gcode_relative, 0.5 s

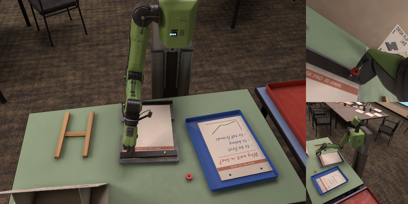R 555 -245 80, -1 -9 -100, 99 -15 0, 13, tips 15 28 125, 15 67 125, 6 45 63, -10 42 56. Base. Camera 1312 -161 1170, -70 2 -71, 4 100 -1

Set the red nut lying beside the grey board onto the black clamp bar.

G91 G1 X0.1 Y0.3 Z-1.5 A0.2 B-0.3 C0.0 S0.0
